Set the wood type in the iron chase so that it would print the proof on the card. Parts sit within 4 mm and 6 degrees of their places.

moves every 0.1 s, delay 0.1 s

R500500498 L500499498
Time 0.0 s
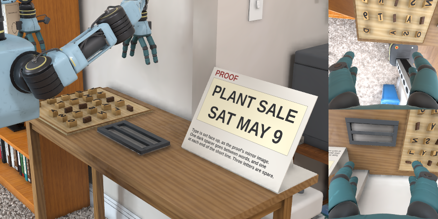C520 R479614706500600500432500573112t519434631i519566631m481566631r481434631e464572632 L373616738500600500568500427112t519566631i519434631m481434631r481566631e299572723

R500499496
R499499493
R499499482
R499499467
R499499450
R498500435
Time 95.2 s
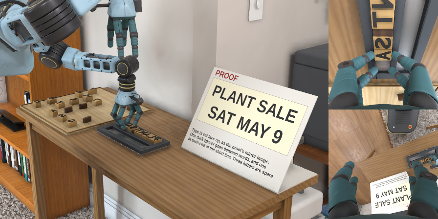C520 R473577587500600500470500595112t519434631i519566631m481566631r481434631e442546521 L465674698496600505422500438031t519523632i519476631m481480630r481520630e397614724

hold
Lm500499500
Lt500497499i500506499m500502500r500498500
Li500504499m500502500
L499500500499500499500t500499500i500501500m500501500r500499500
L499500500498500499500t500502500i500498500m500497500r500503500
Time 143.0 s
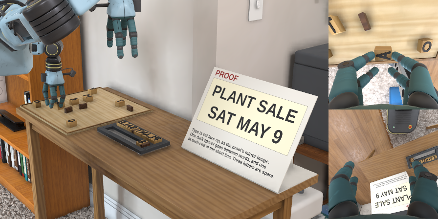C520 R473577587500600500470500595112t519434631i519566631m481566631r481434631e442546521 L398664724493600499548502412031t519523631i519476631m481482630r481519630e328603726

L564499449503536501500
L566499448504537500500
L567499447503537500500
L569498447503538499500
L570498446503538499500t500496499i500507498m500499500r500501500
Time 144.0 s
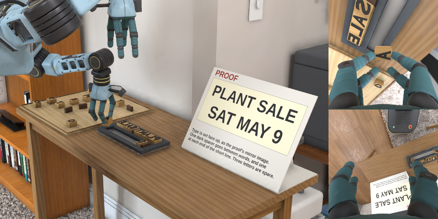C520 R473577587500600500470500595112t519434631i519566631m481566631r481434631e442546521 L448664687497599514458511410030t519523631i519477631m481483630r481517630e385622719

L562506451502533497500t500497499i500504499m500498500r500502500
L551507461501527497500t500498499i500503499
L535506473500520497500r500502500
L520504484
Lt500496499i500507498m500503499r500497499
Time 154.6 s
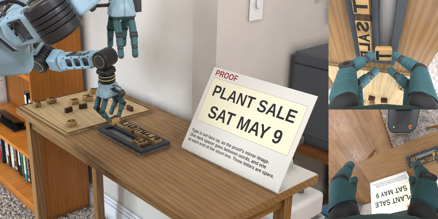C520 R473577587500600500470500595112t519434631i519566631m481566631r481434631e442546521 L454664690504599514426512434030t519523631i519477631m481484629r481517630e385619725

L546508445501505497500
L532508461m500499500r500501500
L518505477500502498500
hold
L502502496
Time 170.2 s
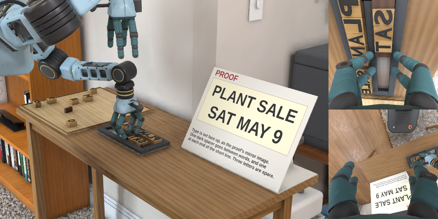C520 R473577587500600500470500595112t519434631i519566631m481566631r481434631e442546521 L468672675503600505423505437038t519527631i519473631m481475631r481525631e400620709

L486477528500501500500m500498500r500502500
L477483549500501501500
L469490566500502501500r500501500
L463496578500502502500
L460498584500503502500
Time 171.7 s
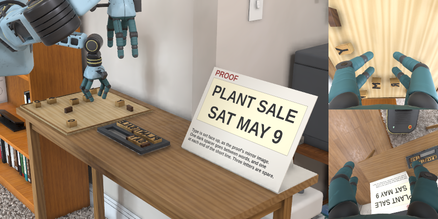C520 R473577587500600500470500595112t519434631i519566631m481566631r481434631e442546521 L428666760498600505417501444038t519527631i519473631m481473631r481527631e355590751

L463506579
L467509570501502501500
L475509552
L483508533501501501500
L490505516
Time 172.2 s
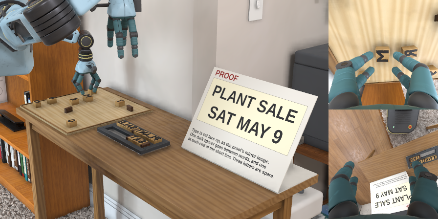C520 R473577587500600500470500595112t519434631i519566631m481566631r481434631e442546521 L417669784497600505416500446038t519527631i519473631m481473631r481527631e353585752

hold
hold
hold
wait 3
L500499498
L500498498
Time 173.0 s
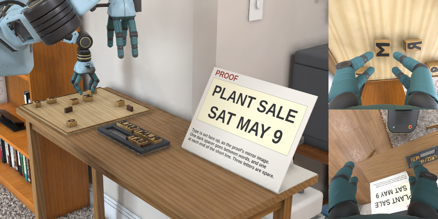C520 R473577587500600500470500595112t519434631i519566631m481566631r481434631e442546521 L415670787496600506416500446038t519527631i519473631m481473631r481527631e353586752

hold
hold
hold
L501506498t500503500i500498500m500498500r500502500
L502512497
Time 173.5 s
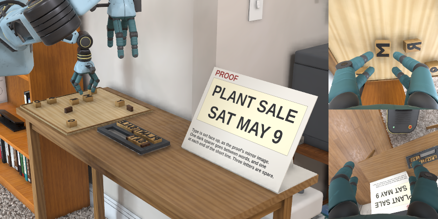C520 R473577587500600500470500595112t519434631i519566631m481566631r481434631e442546522 L415670786496600506416500446039t519528631i519473631m481472631r481528631e353586752

L502514497t500502500i500498500
L501512498
hold
hold
hold
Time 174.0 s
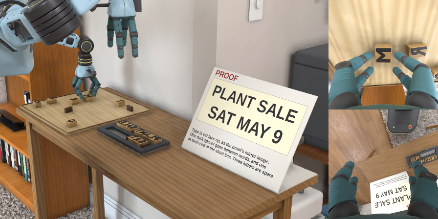C520 R473577587500600500470500595112t519434631i519566631m481566631r481434631e442546521 L416674786496600505416500446042t519529631i519471631m481471631r481529631e355589751

hold
Lt500495500i500505500m500505500r500495500
hold
Lt500495500i500505500
Lt500498500i500502500
Lt500496499i500506499m500505499r500495499
Lt500493498i500511497m500510497r500490497
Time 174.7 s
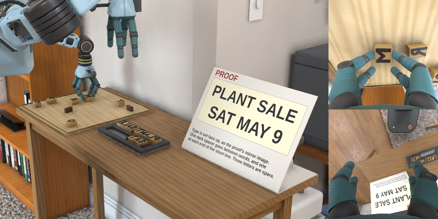C520 R473577587500600500470500595112t519434631i519566631m481566631r481434631e442546521 L416674786496600506416500446033t519524631i519475631m481476631r481524631e355590751

Lt500491497i500514496m500513496r500487496
Lm500510497r500490497
Lt500491498i500514496m500507499r500493499
L499493499t500492498i500513496m500502500r500498500
L500486498t500493499i500511497m500499501r500501501
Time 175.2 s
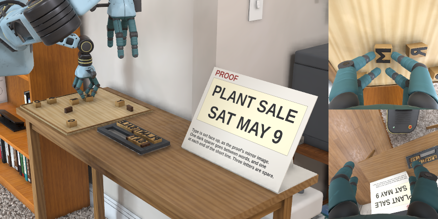C520 R473577587500600500470500595112t519434631i519566631m481566631r481434631e442546521 L416674786496600506416500446029t519522630i519477631m481488627r481512627e355590751

L502475493t500495499i500509498m500496501r500504501
L506467484501500499500t500496500i500507499m500494502r500506502
L514472465501499499500t500497500i500505499m500493502r500507502
L522481447501498498500t500498500i500504499m500494502r500506502
L529491430501498498500i500503499m500495501r500505501
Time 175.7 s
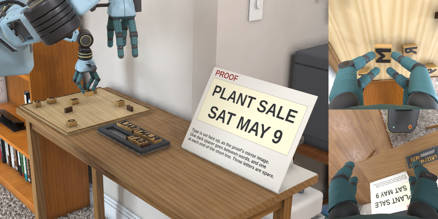C520 R473577587500600500470500595112t519434631i519566631m481566631r481434631e442546522 L418666782497600507416501446030t519523631i519477631m481484629r481516629e353583753

L533496421501498497500
L535498416501498497500t500498499
L536498415501497496500t500497499i500505499m500501500r500499500
L537498414501497496500t500496499i500507499m500503500r500497500
L537498414501497496500t500494499i500509498m500505499r500495499
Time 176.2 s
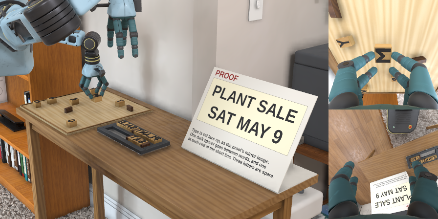C520 R473577587500600500470500595112t519434631i519566631m481566631r481434631e442546522 L430664753499600509418504444031t519523631i519476631m481480630r481520630e356592750

L537499414502498496500i500510498
L537499414502498496500i500509498
L537499414502498496500t500496499i500507498m500499500r500501500
L537498414501497496500t500497499i500506499m500498501r500502501
L537499414501497496500i500505499m500497501r500503501
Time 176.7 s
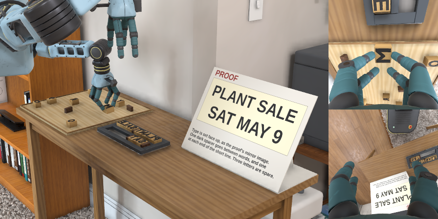C520 R473577587500600500470500595112t519434631i519566631m481566631r481434631e442546522 L446664717504599512420510440030t519523631i519477631m481484630r481517630e375613735

L536501415501497496500t500497499i500504499m500497501r500503501
L533504421t500498500m500497501
L529507430501499497500i500503499r500502500
L521507449501499497500r500502500
L513506467m500499500
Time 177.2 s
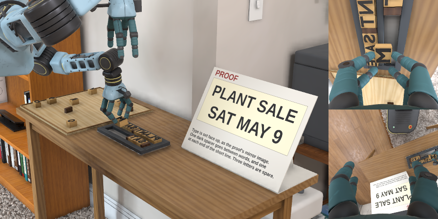C520 R473577587500600500470500595112t519434631i519566631m481566631r481434631e442546521 L460666687507599514423514438031t519523632i519476631m481480631r481520630e392621716

L505504483m500499500
hold
hold
hold
L499500501i500504499
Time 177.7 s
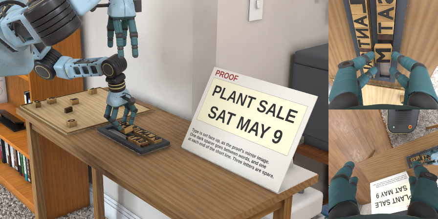C520 R473577587500600500470500595112t519434631i519566631m481566631r481434631e442546521 L463667680508599514423515438031t519523632i519476631m481479631r481521631e394622713

hold
hold
hold
L499500502
L498500502
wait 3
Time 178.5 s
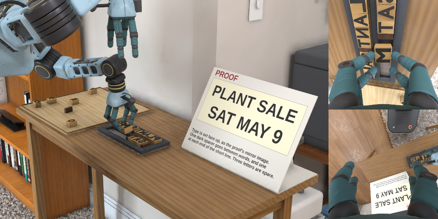C520 R473577587500600500470500595112t519434631i519566631m481566631r481434631e442546521 L463667681508599514423515438031t519523632i519476631m481479631r481521631e394622713

L500505500500500501500
L501510498
L502513498
L501512498
L498508498
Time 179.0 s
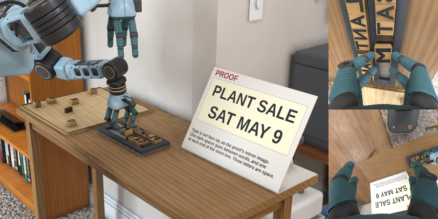C520 R473577587500600500470500595112t519434631i519566631m481566631r481434631e442546521 L463671680507599514423515438031t519523632i519476631m481479631r481521631e394622712

L496505497499500500500
L497506499496500504500
L500507501493500508500
L503506501493500508500
L504504500
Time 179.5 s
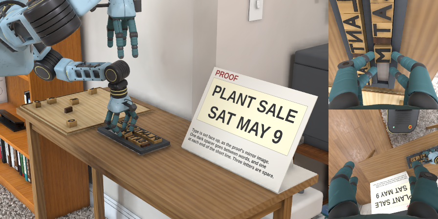C520 R473577587500600500470500595112t519434631i519566631m481566631r481434631e442546521 L463674680501600509422507437031t519523632i519476631m481479631r481521631e395622711

hold
hold
hold
hold
Li500504499
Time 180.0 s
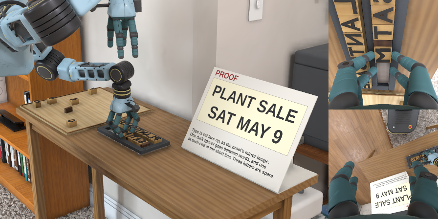C520 R473577587500600500470500595112t519434631i519566631m481566631r481434631e442546521 L464674679499600507422504437031t519523632i519476631m481479631r481521631e396622711

hold
Li500503500
Lt500499500i500501500
L499500501499500499500t500501500i500499500m500499500r500501500
L499500501498500498500t500503500i500497500m500496500r500504500
L499500501497500497500t500505500i500495500m500495500r500505500e496499506
L499499501
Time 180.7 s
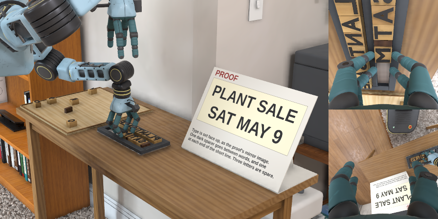C520 R473577587500600500470500595112t519434631i519566631m481566631r481434631e442546521 L464674679500600507422504437033t519524632i519474632m481478631r481522631e396622711

L498496501t500503500i500499500m500496500
L498490502i500499500m500498500
L497483504500497500500
L493478514500490500500r500501500
L487477527500480501500t500499500
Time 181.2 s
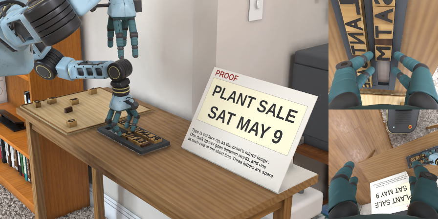C520 R473577587500600500470500595112t519434631i519566631m481566631r481434631e442546521 L464671680502600505423505436040t519529632i519472631m481473631r481526631e395621713

L478483547500467501500
L471490563500455501500
L466496574500446501500
L465499580500441502500
L465499582500439502500t500500499r500501500e459499516
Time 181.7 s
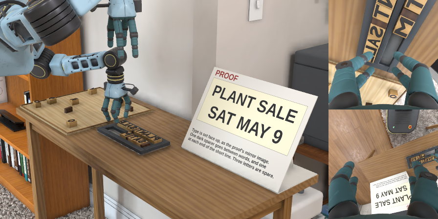C520 R473577587500600500470500595112t519434631i519566631m481566631r481434631e442546521 L456666696499600504456503410039t519528632i519472631m481473631r481527631e385622719

L466500583500439502500e464497514
L467500583500439502500
L469500584500438501500
L470500584500438501500
L471500585500438501500
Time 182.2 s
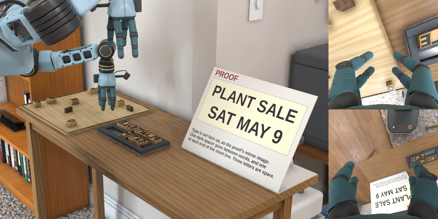C520 R473577587500600500470500595112t519434631i519566631m481566631r481434631e442546521 L442665731496600499543501410039t519528631i519472631m481473631r481527631e369622724

L472500585500438501500
L473500586500438501500
L474500587500438500500e511492513
L475500589500439500500e516488518
L475501590500439500500e520483524
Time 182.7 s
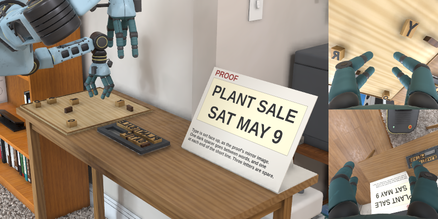C520 R473577587500600500470500595112t519434631i519566631m481566631r481434631e442546521 L433665761497600494593501463039t519528631i519472631m481473631r481527631e370621725

L476503590500440500500e525477527
L477507585501443500500
L480511575501450499500
L484511555502463499500
L489509535502476500500
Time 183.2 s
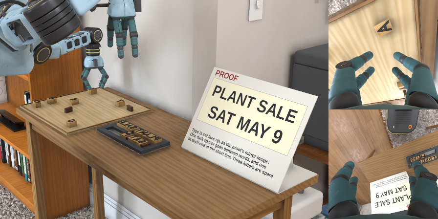C520 R473577587500600500470500595112t519434631i519566631m481566631r481434631e442546521 L425667795502600492592501539039t519528631i519472631m481473631r481527631e379612736

L494505518502487500500
hold
hold
hold
hold
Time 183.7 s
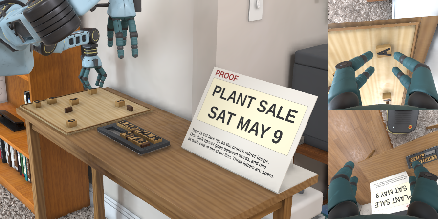C520 R473577587500600500470500595112t519434631i519566631m481566631r481434631e442546521 L422670804504600494582500558039t519528631i519472631m481473631r481527631e383606740

hold
hold
L500499498
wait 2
L499499498
hold
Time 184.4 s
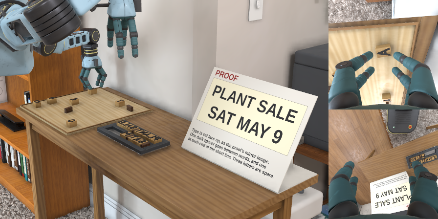C520 R473577587500600500470500595112t519434631i519566631m481566631r481434631e442546521 L422670804504600494582500558039t519528631i519472631m481473631r481527631e383607740

hold
hold
L501505499t500502500i500498499m500497500r500502500
L502511499
L502513498i500499500
L501511499m500499500
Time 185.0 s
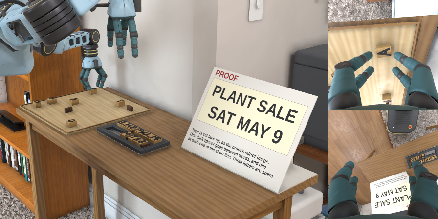C520 R473577587500600500470500595112t519434631i519566631m481566631r481434631e442546521 L422671803504600494582500558042t519529631i519471631m481471631r481529631e383607740

L500507499
hold
hold
hold
L499499499
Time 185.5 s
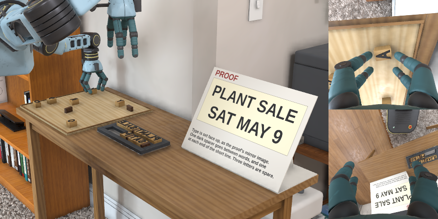C520 R473577587500600500470500595112t519434631i519566631m481566631r481434631e442546521 L423674803504600494582500558043t519530631i519471631m481471631r481529631e384606740

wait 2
Lt500496500i500505500m500505500r500496500
hold
Lt500496500i500505500m500505500
Lt500496500i500505500m500505500r500496500
Lt500496500r500496500
Lt500498500i500505499m500505499r500496500
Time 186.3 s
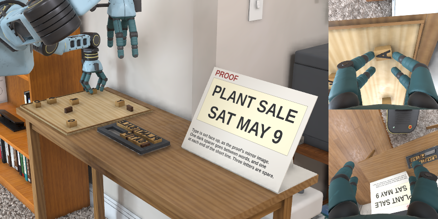C520 R473577587500600500470500595112t519434631i519566631m481566631r481434631e442546521 L423674803504600494582500558032t519525631i519476631m481477631r481525631e384607740

Lt500495499i500510497m500508498r500492498
Lt500492498i500514495m500511496r500489497
Li500513496r500491497
Lt500490497i500514496m500507498r500493498
L499498499t500491498i500512497m500503500r500497500
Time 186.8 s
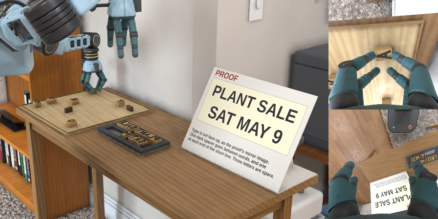C520 R473577587500600500470500595112t519434631i519566631m481566631r481434631e442546521 L423674803504600494582500558030t519524631i519478631m481487628r481514628e384607740

L499493499t500492499i500511498m500500501r500500501
L500486498t500494499i500510498m500497501r500503501
L501475493500505500500t500495499i500508498m500495501r500505501
L503468484500511500500t500497499i500507499m500494502r500506502
L506472466499524501500i500505499m500495502r500506502
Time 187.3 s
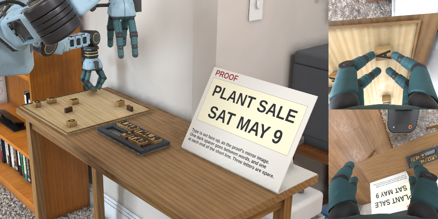C520 R473577587500600500470500595112t519434631i519566631m481566631r481434631e442546521 L423671803504600495582500557030t519523631i519477631m481487628r481514629e383607739

L509482448498537502500t500498500m500496502
L513491432498548503500i500504499m500497501r500504501e477523478
L515497424498555503500
L516499420498559503500m500498500
L516501419498560503500i500503499
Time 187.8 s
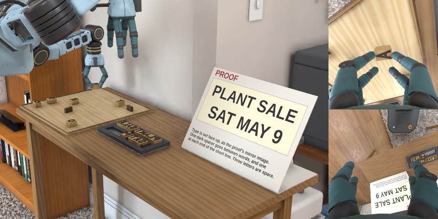C520 R473577587500600500470500595112t519434631i519566631m481566631r481434631e442546521 L427664785498600494599502514031t519524632i519477632m481482631r481520631e375616732

L516500420498561503500t500498499r500501500
L517500420499561503500
L518500422499561503500t500497499i500505499m500501500r500499500e492503495
L519500423500561503500t500495499i500508498m500504499r500496499e497501499
L519501425500561503500t500493498i500511497m500506498r500493498
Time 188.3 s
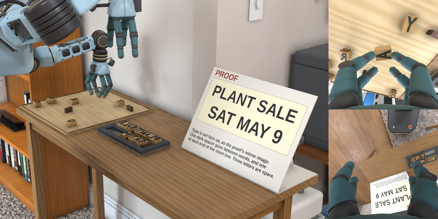C520 R473577587500600500470500595112t519434631i519566631m481566631r481434631e442546521 L435664752490599500573508432031t519524631i519477632m481481631r481521631e369620727

L520501425501561502500
L521500426501561502500t500495498i500509497m500502499r500497499
L522500427501561501500t500496499i500508498m500499500r500501500
L524499427501561501500i500507499m500498501r500502501
L525500428501561500500i500507498
